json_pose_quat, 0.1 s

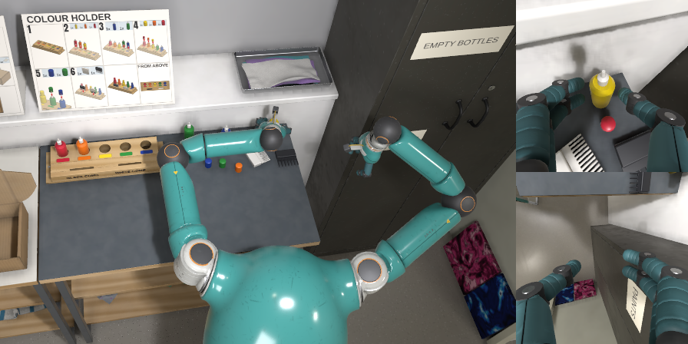R 451 -220 222, 25 6 -97, 94 22 25, 53, tips 0 -36 145, 12 34 147, -12 34 147. L 678 19 74, 75 -11 -65, -14 -99 0, 42, tips 0 29 145, 12 -30 147, -12 -30 147. Base. Camera -494 200 1526, 56 -8 -83, 3 -99 11
{"right": {"position": [0.451, -0.220, 0.222], "rotation": [0.078, 0.617, 0.777, 0.102], "gripper": 0.053, "thumb": [0.000, -0.036, 0.145], "index": [0.012, 0.034, 0.147], "middle": [-0.012, 0.034, 0.147]}, "left": {"position": [0.678, 0.019, 0.074], "rotation": [0.029, 0.906, -0.064, 0.418], "gripper": 0.042, "thumb": [0.000, 0.029, 0.145], "index": [0.012, -0.030, 0.147], "middle": [-0.012, -0.030, 0.147]}, "base": [0.000, 0.000, 0.000]}

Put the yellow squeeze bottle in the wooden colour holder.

{"right": {"thumb": [0.000, -0.035, 0.145]}, "left": {"position": [0.685, 0.017, 0.066], "rotation": [0.030, 0.905, -0.064, 0.419], "gripper": 0.043, "thumb": [0.000, 0.030, 0.145], "index": [0.012, -0.029, 0.147], "middle": [-0.012, -0.029, 0.147]}}
